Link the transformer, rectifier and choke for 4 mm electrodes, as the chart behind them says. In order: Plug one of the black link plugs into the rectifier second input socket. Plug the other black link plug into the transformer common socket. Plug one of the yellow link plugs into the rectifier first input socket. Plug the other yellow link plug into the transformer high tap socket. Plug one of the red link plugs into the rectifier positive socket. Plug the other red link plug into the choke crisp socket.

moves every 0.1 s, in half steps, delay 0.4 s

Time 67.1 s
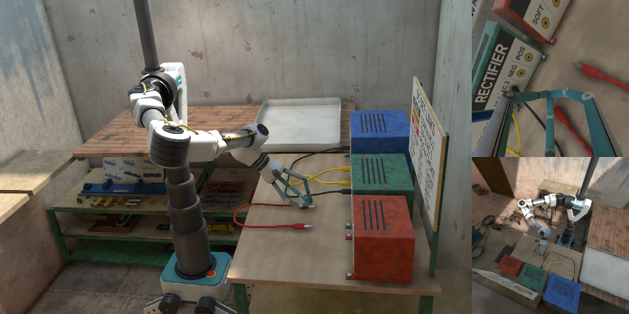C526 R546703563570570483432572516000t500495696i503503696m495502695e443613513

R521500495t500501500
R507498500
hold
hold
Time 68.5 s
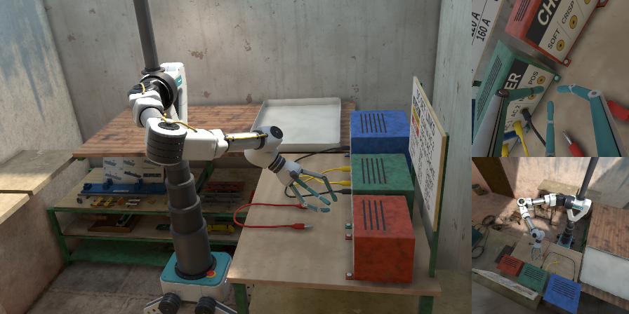C526 R557697554572567483435574516035t500476699i520512700m480512699e443611514

R430550578501508508500
R447544558501506506500
R467530536
hold
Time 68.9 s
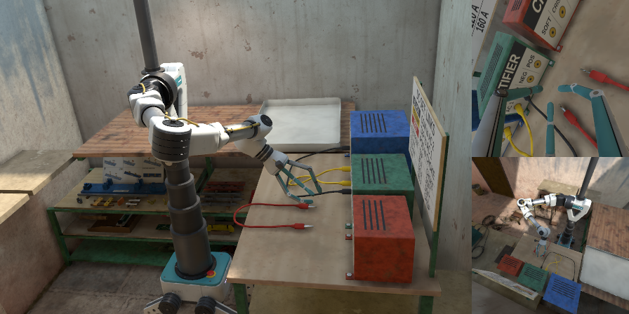C526 R545697568568571480432571521038t500475699i522513700m478513699e448611515

hold
hold
hold
hold
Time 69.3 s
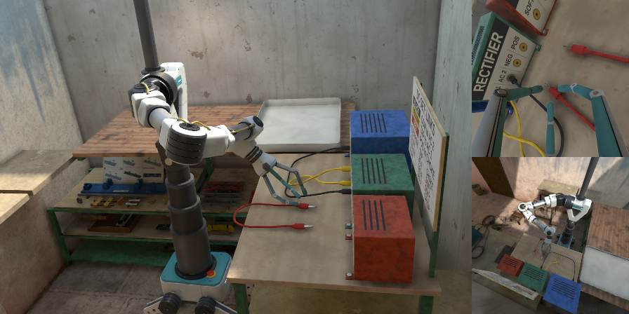C526 R535705579565573478431568524038t500475699i522513700m478513699e456616519

hold
R507512500
R517526497t500502500i498499500m502499500
R522538496t500504499i495497499m504498499
R520536497t500510497i487492496m512493496
R510526500t500502500i497498500m502499500
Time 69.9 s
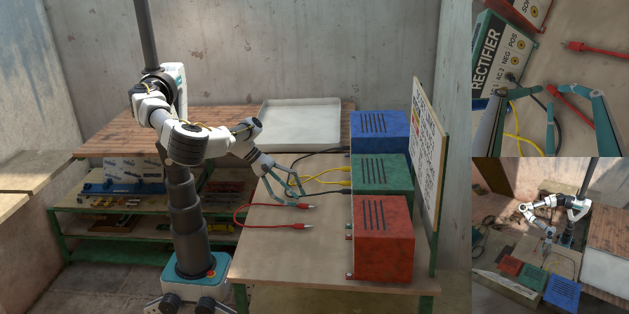C526 R534705579564573478431568524038t500475699i522513700m478513699e456616519

R504512501t500497502i504502502m497502502
Rt500495502i506505502m495504503
Rt500502500i499501500m500501501
Rt500506500i496499501m503499501
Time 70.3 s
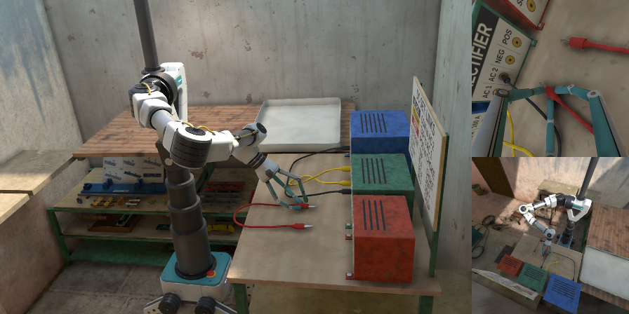C526 R538711578564573478431568524021t500482698i515507698m485508697e458620520

Ri497499501
Rt500499500i496499500m504499500
Rt500507498i492497498m507497498
Rt500510497i488495496m511495496
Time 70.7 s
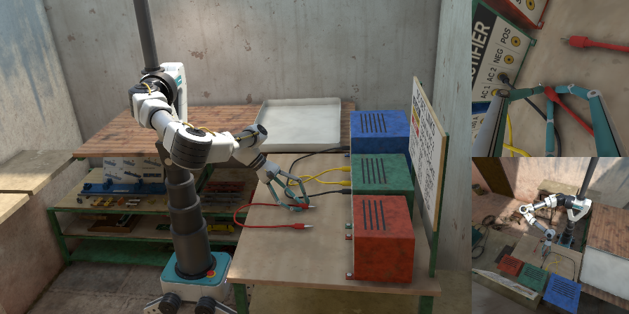C526 R538712578565573478431568524026t500480699i517508699m483509699e458620521

R499498502t500511497i488494496m511494496
R501484496t500511497i487493495m512494496e492484494
R506468487500498497500t500512496i485493494m514493495
R518450464499494494500t500512496i484492494m515492494
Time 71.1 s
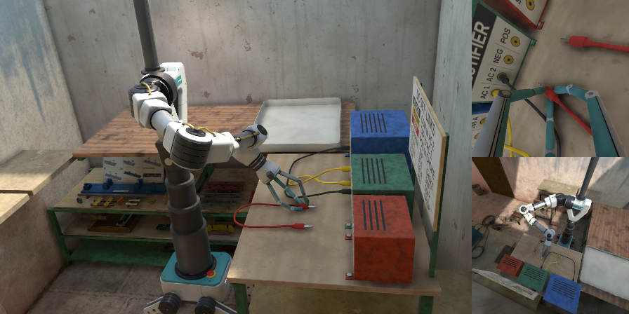C526 R538712578565573478431568524020t500483699i514507699m486507699e458620521

R532444442499490492500t500512496i483491493m517491494
R543452415497490490500t500512496i482489493m518491493
R551466404497490490500t500513495i480489492m519490492e423474467
R559480410497490490500t500515495i479488491m521489491e441478476
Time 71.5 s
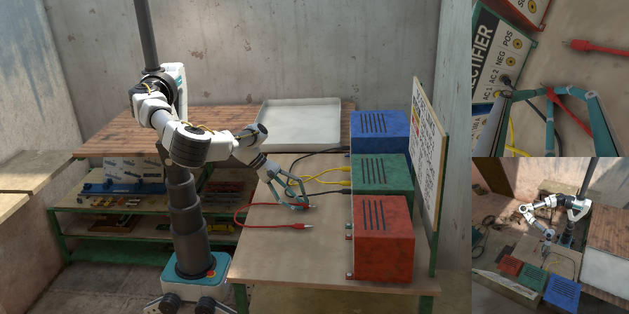C526 R540709576566572479431569523017t500486698i513508699m486507699e456617519

R563488425497490490500t500515495i478487491m522488491
R560494450497492493500t500516495i476486490m524488490
R555498468499494494500t500517494i475485489m525487489
R538498485t500518493i474485488m526486488
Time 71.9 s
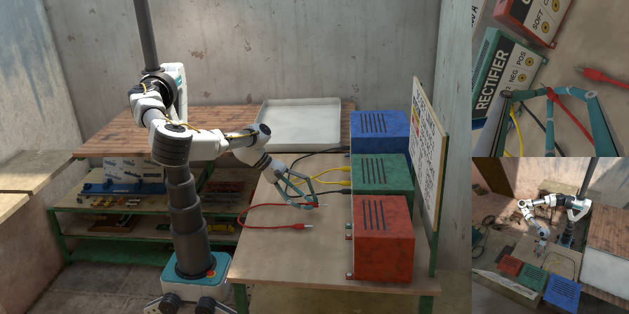C526 R546703563570569481433572519017t500487698i513508699m486507699e447613515

R519498494500498497500t500518493i473484487m528486487
R507496500m527486488
Rt500517494m527487488
Rm528487488
